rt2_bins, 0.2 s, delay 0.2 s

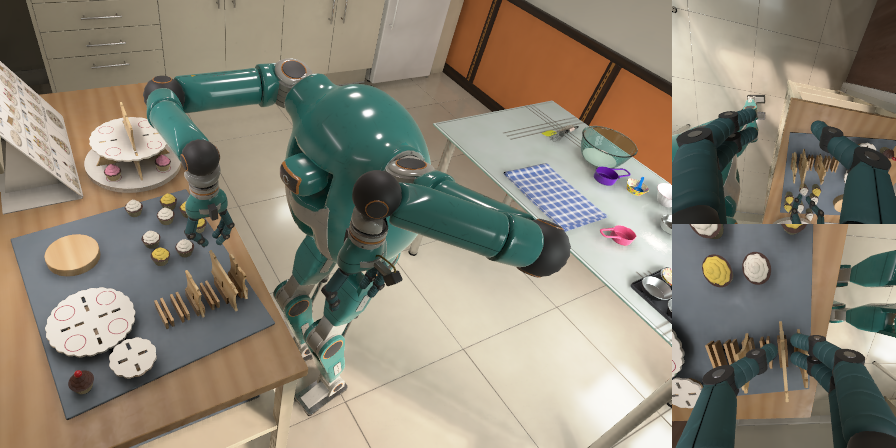R 393 4 136, -5 0 -100, -100 5 5, 14, tips 0 -16 146, 12 15 146, -12 15 147. L 298 380 288, 0 1 -100, 100 1 1, 60, tips 0 39 145, 12 -38 146, -12 -37 146. Base. Camera 721 754 981, -50 -53 -69, -80 58 13

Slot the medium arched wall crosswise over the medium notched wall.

0 128 132 125 128 128 128 227 128 128 128 128 128 128 128 128 128 128 128 128 128 128 128 134 128 128 128 128 128 128 128 128 128 128 128 128
